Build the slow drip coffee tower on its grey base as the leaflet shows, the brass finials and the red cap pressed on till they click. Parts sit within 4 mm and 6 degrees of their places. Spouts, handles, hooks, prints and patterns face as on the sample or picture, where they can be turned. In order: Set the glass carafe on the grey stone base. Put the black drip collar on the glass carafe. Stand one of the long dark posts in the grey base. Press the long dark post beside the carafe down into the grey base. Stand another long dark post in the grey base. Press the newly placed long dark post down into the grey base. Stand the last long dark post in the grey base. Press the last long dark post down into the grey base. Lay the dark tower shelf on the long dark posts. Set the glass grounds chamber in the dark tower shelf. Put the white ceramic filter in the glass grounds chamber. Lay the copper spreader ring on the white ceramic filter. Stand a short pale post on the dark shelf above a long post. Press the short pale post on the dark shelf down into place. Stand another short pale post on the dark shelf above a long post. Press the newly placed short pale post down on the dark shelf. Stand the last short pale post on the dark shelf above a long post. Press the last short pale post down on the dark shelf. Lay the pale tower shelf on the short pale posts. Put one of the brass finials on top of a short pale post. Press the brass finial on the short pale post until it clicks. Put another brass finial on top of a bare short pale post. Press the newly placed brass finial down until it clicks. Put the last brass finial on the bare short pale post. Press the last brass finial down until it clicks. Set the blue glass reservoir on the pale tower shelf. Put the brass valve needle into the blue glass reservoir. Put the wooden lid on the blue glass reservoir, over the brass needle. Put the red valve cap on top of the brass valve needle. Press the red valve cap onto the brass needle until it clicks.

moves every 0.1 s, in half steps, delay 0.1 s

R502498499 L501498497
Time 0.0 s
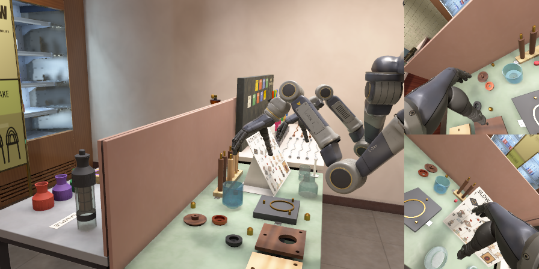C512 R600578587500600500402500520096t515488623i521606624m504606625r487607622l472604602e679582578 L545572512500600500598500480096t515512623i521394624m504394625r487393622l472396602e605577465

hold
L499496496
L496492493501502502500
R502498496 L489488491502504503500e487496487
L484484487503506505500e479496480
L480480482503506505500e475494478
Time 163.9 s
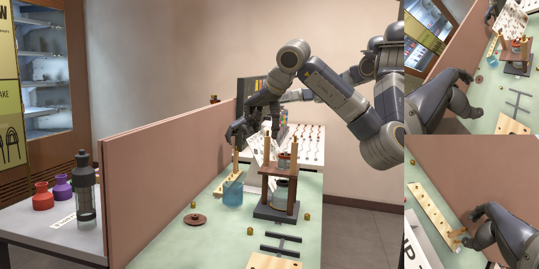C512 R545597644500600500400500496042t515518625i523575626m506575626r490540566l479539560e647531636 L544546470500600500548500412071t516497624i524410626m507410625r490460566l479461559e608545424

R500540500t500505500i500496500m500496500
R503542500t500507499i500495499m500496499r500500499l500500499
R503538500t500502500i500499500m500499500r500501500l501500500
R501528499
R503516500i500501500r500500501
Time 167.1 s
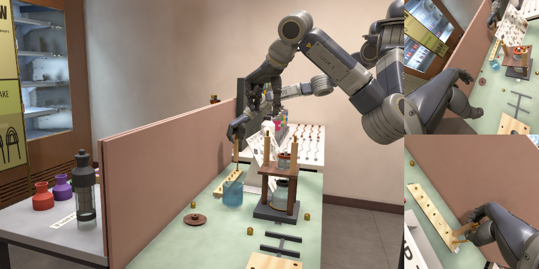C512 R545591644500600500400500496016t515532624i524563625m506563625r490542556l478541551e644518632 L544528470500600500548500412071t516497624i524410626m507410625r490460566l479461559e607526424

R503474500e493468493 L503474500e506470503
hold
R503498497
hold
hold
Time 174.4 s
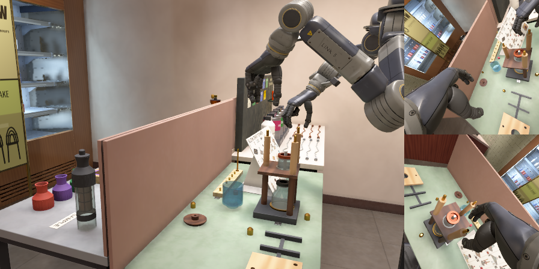C512 R591553550498600499401498486051t515514624i524579625m507580625r490540566l478539559e640514630 L544524470500600500548500412071t516497624i524410626m507410625r490460566l479461559e608522425

R463496496e471490487
R482506498
R494508500500500500500
R501506501
R504506502
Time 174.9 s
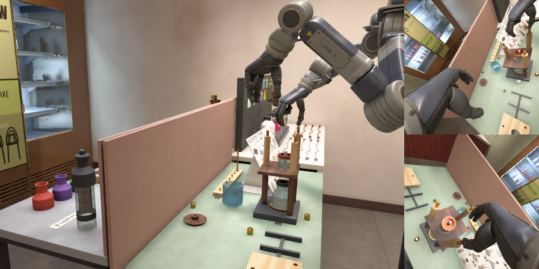C512 R585554550500600501401500486051t515514624i524579625m507580625r490540566l478539559e637513628 L544524470500600500548500412071t516497624i524410626m507410625r490460566l479461559e608522425

R504510502
R501512501
R504518502
R504524502
R504530502t500501501
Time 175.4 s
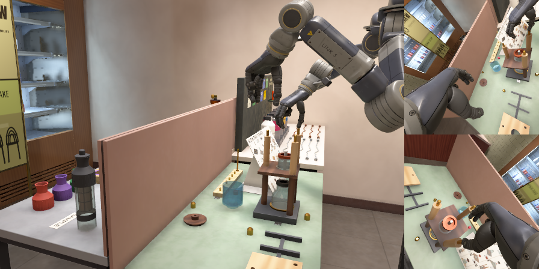C512 R586556549500600500401500486051t515513624i524579625m507580625r490540566l478539559e638514628 L544524470500600500548500412071t516497624i524410626m507410625r490460566l479461559e608522425

R503528503
R504528504
hold
hold
Rt502500501
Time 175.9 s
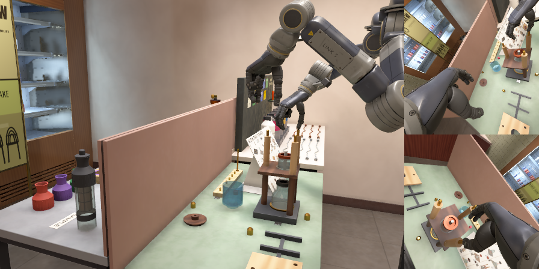C512 R586557549501600500401501486051t514514624i524579625m507580625r490540566l478539559e638514627 L545524470500600500548500412071t516497624i524410626m507410625r490460566l479461559e607522425

R504518504 L500506500500498500500t499508500i500492499m500492500
R504504504 L502518496500496500500
R504480507t502500501 L502536490500492500500t500506500i500494500
R504452510e497478511 L500556483500488500500i500498500
R511438529498498504500t500499500e512466527 L502574476499486501500
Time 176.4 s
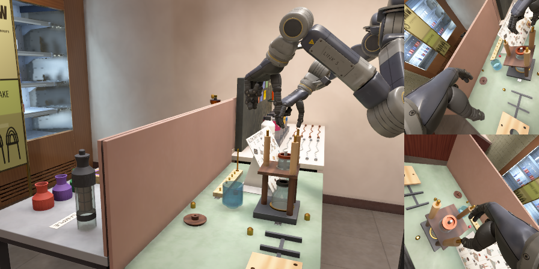C512 R585552551501600501401501486050t516514625i524579625m507580625r490540566l478539559e637512628 L544532468501600500554500416087t515504624i524402625m507402625r490460566l479461559e613528427

R521444560499496501500e550466549 L502586473500484503500
R528454587500494500500e583464564 L501592472501480501500
R527462598500492500500e606466562 L499594473500480500500
R527468601500492500500e618468551 L499594473497482500500
R526470600500492500500e621466540 L498594472499482501500
